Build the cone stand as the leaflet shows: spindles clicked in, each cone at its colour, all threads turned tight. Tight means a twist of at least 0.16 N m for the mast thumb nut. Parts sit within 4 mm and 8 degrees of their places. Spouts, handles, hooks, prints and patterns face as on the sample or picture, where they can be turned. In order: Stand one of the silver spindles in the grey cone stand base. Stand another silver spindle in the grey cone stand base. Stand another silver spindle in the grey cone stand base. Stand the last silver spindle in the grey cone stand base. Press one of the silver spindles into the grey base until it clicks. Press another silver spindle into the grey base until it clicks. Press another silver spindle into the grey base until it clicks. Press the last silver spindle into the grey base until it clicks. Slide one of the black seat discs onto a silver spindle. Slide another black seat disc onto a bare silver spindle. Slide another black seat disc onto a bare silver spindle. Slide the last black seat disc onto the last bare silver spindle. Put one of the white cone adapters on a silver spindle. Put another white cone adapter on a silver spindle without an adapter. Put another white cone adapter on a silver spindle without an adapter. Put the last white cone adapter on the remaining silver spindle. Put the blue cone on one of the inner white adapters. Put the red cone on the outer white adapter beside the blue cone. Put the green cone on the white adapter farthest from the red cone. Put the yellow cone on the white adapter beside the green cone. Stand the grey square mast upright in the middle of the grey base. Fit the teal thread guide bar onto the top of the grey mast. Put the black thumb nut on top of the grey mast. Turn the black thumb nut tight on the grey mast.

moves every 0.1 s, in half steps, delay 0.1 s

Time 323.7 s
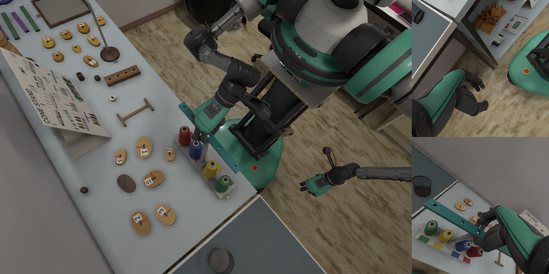C566 R509658321501600499421500438017t515529624i524561626m506562625r490543556l478542551e503651408 L633746306531594514586466538030t515476624i524431625m507431626r490460566l478461559e670616290

R500510500
R500510500
hold
R500502500
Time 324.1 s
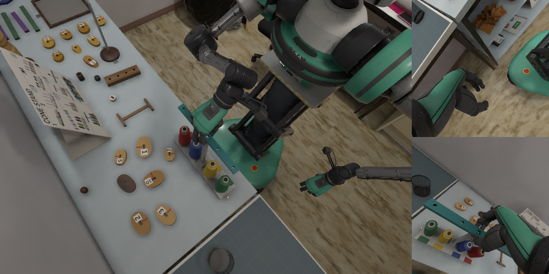C566 R509660322501600498421500438017t515529624i524561626m506562625r490543556l478542551e503652409 L633746306531594514586466538030t515476624i524431625m507431626r490460566l478461559e670616290

hold
Rt503515496i498491497
hold
R500502500
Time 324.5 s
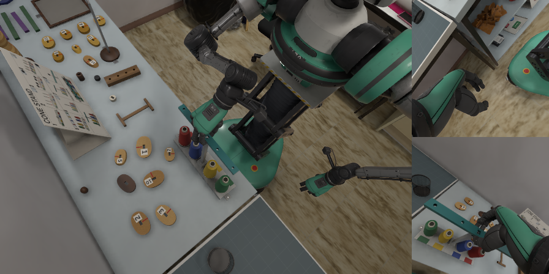C566 R509660321501600498421500438017t516529624i524561626m506561625r490543556l478542551e503652409 L633746306531594514586466538030t515476624i524431625m507431626r490460566l478461559e670616290

R500508500
R500512502
R500514502
R500514500
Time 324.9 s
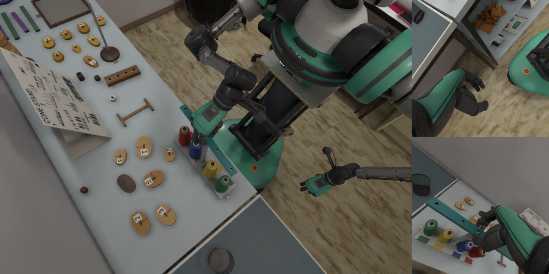C566 R509663322501600498421500438017t516529624i523561626m506561625r490543556l478542551e504653410 L633746306531594514586466538030t515476624i524431625m507431626r490460566l478461559e670616290

R500514500t500516495
R500510500
hold
hold
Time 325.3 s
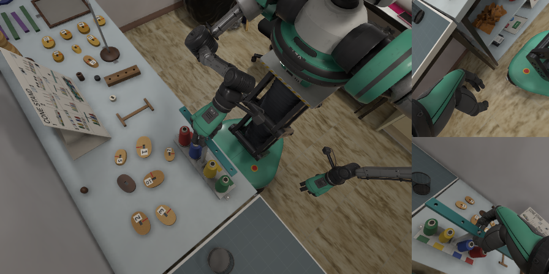C566 R509665321501600498421500438017t515529624i523561626m506561625r490543556l478542551e504654411 L633746306531594514586466538030t515476624i524431625m507431626r490460566l478461559e670616290

R500500500
hold
Rt501512497i499493498m500495498
R500498500t500504499i500498499m500498499
Rt500499500i500501500m500501500
